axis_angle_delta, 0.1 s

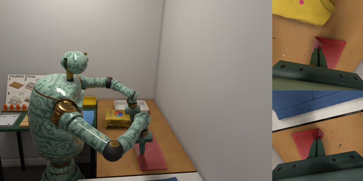R 493 -213 120, 7 0 -100, -100 0 -7, 3. L 497 169 111, 6 -2 -100, 100 -3 6, 4. Base. Camera 230 -1241 878, 18 92 -34, 98 -17 7

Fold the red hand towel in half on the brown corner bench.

right position: 0.0 0.0 0.0; rotation: -0.33 0.94 -0.04 0.2; gripper: 0.0
left position: 0.0 0.0 0.0; rotation: 0.62 0.71 -0.33 0.1; gripper: 0.5
base: 1.7 0.0 0.0
